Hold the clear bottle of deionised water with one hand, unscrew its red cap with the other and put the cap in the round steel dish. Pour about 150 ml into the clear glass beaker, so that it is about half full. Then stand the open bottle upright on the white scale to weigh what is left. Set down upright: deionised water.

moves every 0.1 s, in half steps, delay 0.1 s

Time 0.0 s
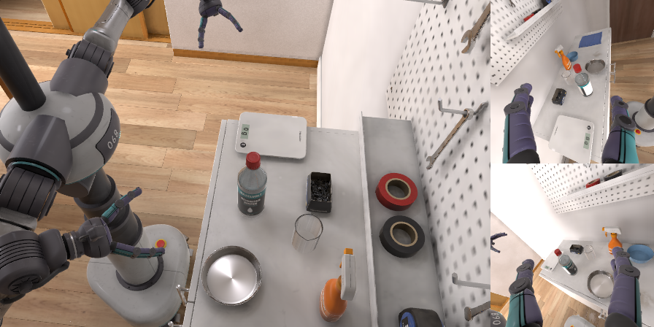C555 R463636318581532549539532414083t500450596i508549597m492549597e392663284 L486648444531545416410541488083t500550596i508451597m492451597e424653493

hold
R500504500 L500504500
R500516500e500516500 L500516500e500516500
R500532500e500532500 L500532500e500534500
R500544500e498544500 L500544500e500544500
R500550500e498548500 L500550500e498546500
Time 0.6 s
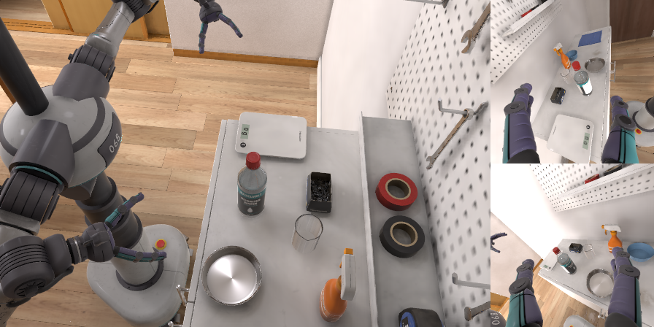C555 R463643318581532549539532414083t500450596i508549597m492549597e392669284 L486654444531545416410541488083t500550596i508451597m492451597e424659493

R500550500e498550500 L500550500e498548500
R500546500e500546500 L500546500e500546500
R500542500e500544500 L500542500e500544500
R498542500e500542500 L498542500e500542500
R498538500e500540500 L498538500e500540500
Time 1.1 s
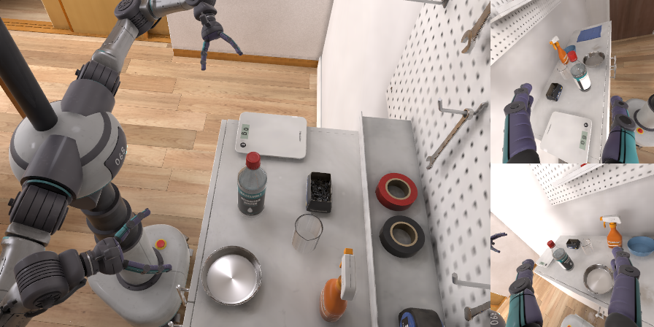C555 R463656318581532549539532414083t500450596i508549597m492549597e392682284 L486667444532545416410541488083t500550596i508451597m492451597e423671493

R500528500e504532500 L500528500e502534498
Re506518499 L500514500e506516497
R500502500 L500502500e502506500
hold
hold
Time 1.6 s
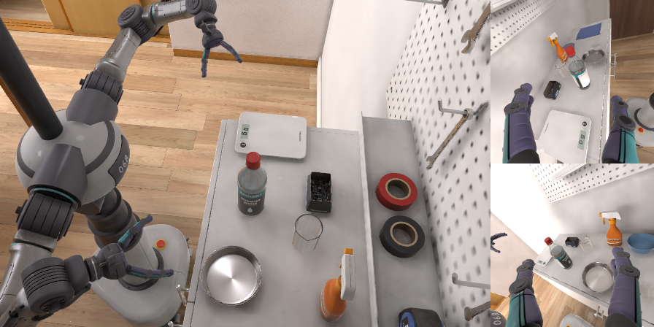C555 R463659318581532549539532414083t500450596i508549597m492549597e392686284 L486671444531545416410541488083t500550596i508451597m492451597e424676493

hold
R510504519499500506500t500501500i500499500m500499500 L505512484496498502500
R519508538497502512500t500505500i500495500m500495500 L509522463492496505500
R529510554496504518500t500508500i500492500m500492500 L512532449489492507500
R534512565496506524500t500510500i500490500m500490500 L513540441485490509500
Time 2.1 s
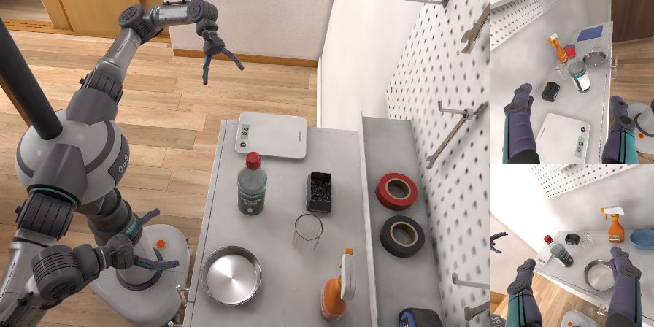C555 R467661325579540547535533412078t500455596i508544597m492544597e396680284 L488675437533541415409537483083t500550596i508451597m492451597e425676493

R537514575493508533500t500510500i500490500m500490500 L516550432481488514500
R539516581491510539500t500508500i500490500m500490500 L518554428477484516500
R539516581492512541500t500507500i500496500m500496500 L518556428475482516500
R539516577490512541500t500505500i500496500m500496500e577420555 L516558432473484516500
R539516573489512539500t500500501i500497500m500497500 L516560436475484516500
